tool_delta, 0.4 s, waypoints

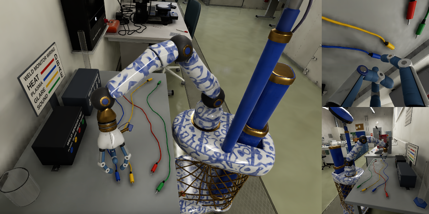R -119 604 366, 15 92 -37, 33 -40 -85, 34, tips 0 29 102, 20 11 147, -20 11 147. Base. Camera 650, 5 65 76, 100 -7 0

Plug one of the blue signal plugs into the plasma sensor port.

R498489533499500500499t500500500i500500500m500500500
